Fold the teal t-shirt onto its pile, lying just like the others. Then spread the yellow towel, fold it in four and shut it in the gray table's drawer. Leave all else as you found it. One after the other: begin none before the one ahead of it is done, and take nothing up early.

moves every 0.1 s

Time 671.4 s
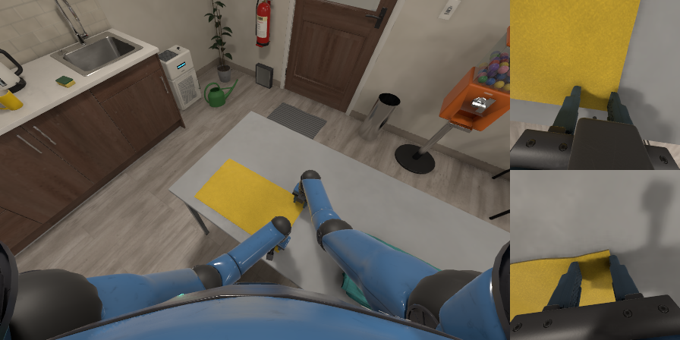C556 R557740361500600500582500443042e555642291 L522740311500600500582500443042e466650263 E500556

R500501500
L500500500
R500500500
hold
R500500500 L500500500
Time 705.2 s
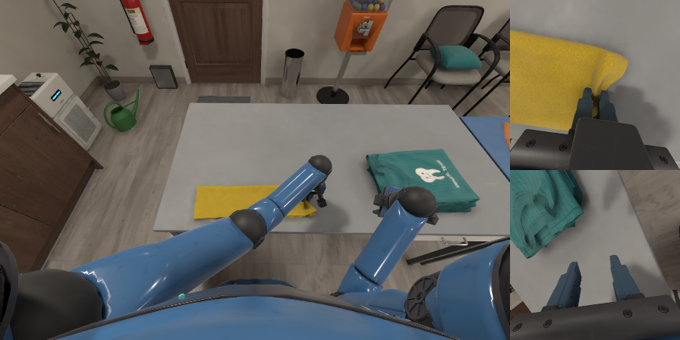C556 R608667325520591537469542415044e555654248 L552695346500600500600500500012e494626292 E500556

L495503499500500500494
L495503499500500500494
L496503499499500501495
L497503499499500501495
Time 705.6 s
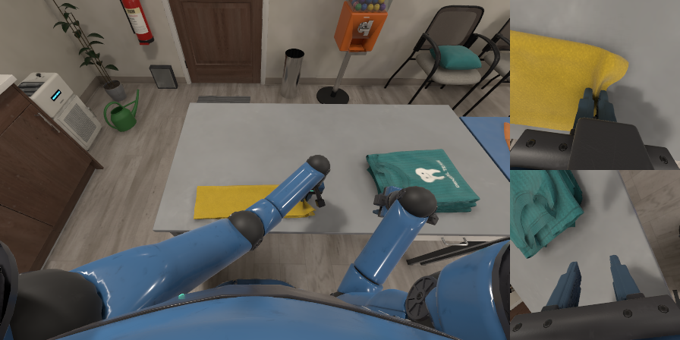C556 R608667325520591537469542415044e555654248 L551695346500600500600500500010e493627291 E500556

L498503499500500501495
hold
hold
hold
L497501498499500500500
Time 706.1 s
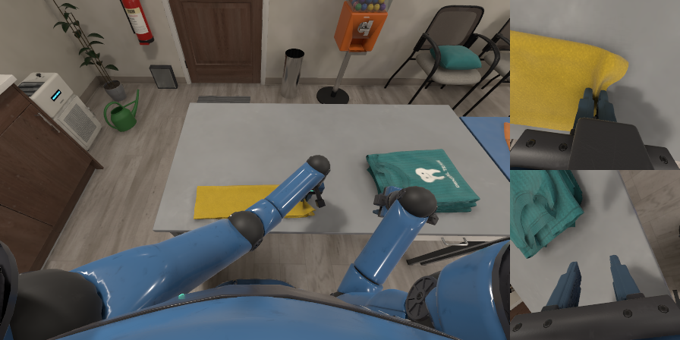C556 R608667325520591537469542415044e555654248 L551695346500600501600500500009e493627291 E500556

L497498498499500499500
L497495499500500498500
L496492500500499497500
L496489500500499496500
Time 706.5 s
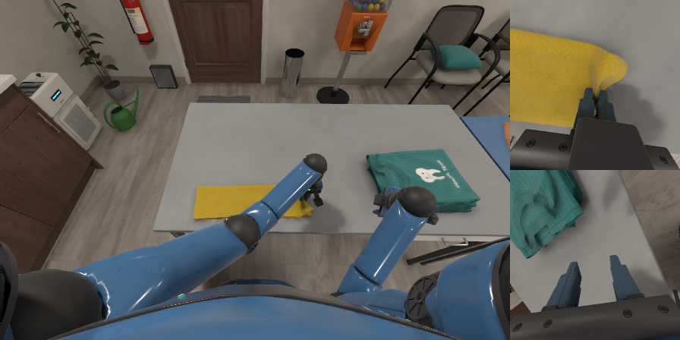C556 R608667325520591537469542415044e555654248 L549692345504600500600496500009e490630289 E500556

L496487500500500496500
L497487500500500496500
L497488500500500496500
L497488500500500496500
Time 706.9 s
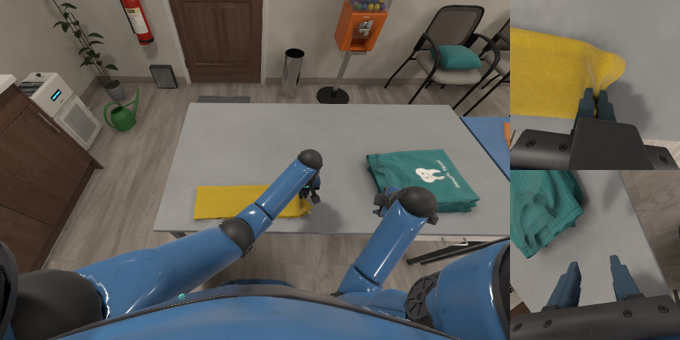C556 R608667325520591537469542415044e555654248 L548687345510599500599490500009e486633288 E500556

L497489499499500497500
L497492499499500497500
L498494500
hold
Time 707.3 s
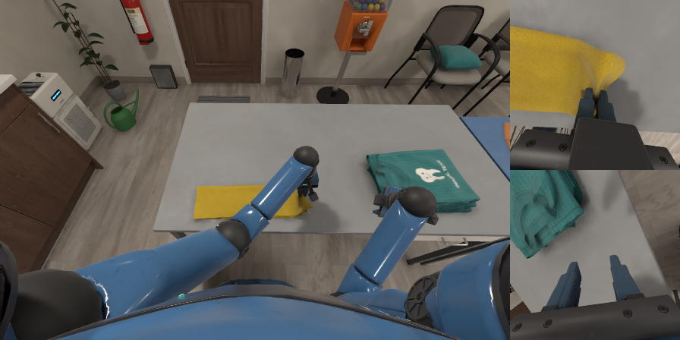C556 R608667325520591537469542415044e555654248 L547683345514599499599486500009e484634288 E500556

L500499500
hold
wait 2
L498497500500500498500
L496493500500500497500
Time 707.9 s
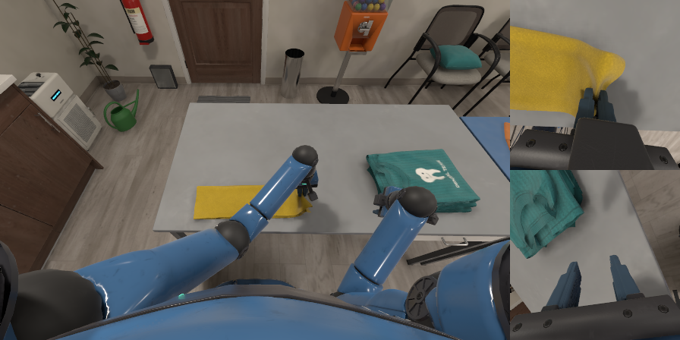C556 R608667325520591537469542415044e555654248 L546682345515599499599485500009e484635287 E500556

L493490499500500497500
L491487500500500496500
L490485500500500495500
L489484499500500495500
